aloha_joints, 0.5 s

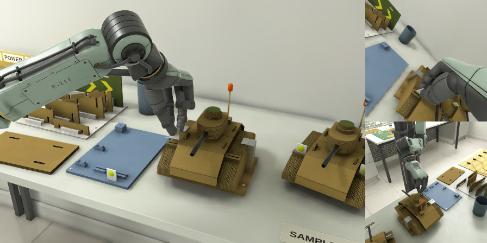R joints 75 16 98 26 -80 -55, 318 -534 973, -2 -21 -98, 93 -35 6, 0, tips 19 46 148, 31 63 150, 8 64 150, -14 52 67. Torso joints 759. Camera -388 -559 1354, 88 1 -47, 2 -100 2
[1.314, 0.277, 1.705, 0.454, -1.405, -0.956, 0.00, 0.019, 0.046, 0.148, 0.031, 0.063, 0.150, 0.008, 0.064, 0.150, -0.014, 0.052, 0.067, 0.759]

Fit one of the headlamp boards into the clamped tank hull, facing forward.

[1.305, 0.245, 1.735, 0.437, -1.361, -0.964, 0.00, 0.020, 0.058, 0.144, 0.029, 0.057, 0.148, 0.008, 0.059, 0.148, -0.014, 0.052, 0.067, 0.759]
